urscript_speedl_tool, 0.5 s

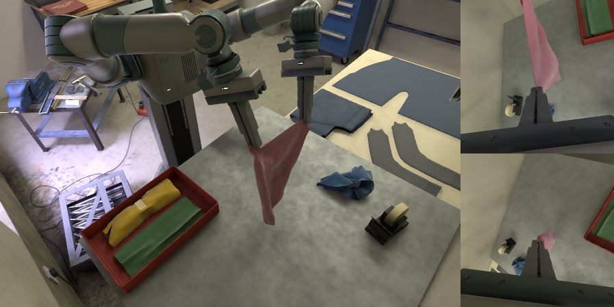R 31 486 483, 31 91 -26, -81 40 42, 3. L 183 552 633, 1 84 -54, -73 38 57, 2. Base. Camera 887, -4 73 68, 100 5 0

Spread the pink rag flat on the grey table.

speedl(in_tool([-0.013, 0.006, 0.030, 0.00, -0.03, 0.27]), a=5) # right
rq_move(255) # right
speedl(in_tool([-0.007, -0.022, -0.039, -0.01, -0.22, 0.12]), a=5) # left
rq_move(244) # left
set_base([0.000, 0.000, 0.000])
